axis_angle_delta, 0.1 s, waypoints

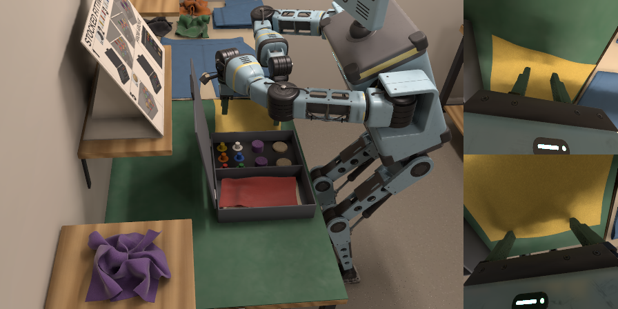R 348 -105 27, 1 0 -100, -3 -100 0, 110. L 540 -110 59, 4 0 -100, -3 -100 0, 42. Base. Camera 704 1320 1126, -10 -73 -67, -99 11 3

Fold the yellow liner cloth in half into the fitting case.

right position: 0.0 0.0 0.0; gripper: 10.5
left position: 0.0 -0.2 -0.4
base: 0.0 0.0 0.0
